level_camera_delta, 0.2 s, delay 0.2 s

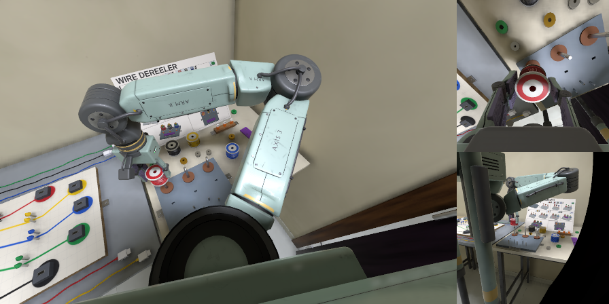R -225 432 235, 0 100 0, 100 0 2, 56. Base. Head -10 54. Camera 1339, 0 81 59, 100 0 0

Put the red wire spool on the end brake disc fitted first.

R500530500500500500492 B500500500
